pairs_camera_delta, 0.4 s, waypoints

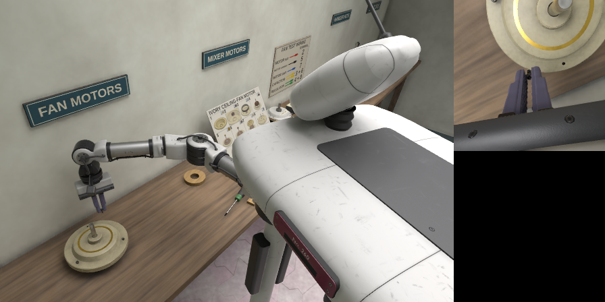R -440 199 1061, 3 87 49, -83 29 -47, 8. Base. Camera 919, 5 -82 -57

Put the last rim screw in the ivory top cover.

position x=-60 y=+30 z=+0 rotation rx=+6.1 ry=-7.2 rz=+0.1 grip=-8
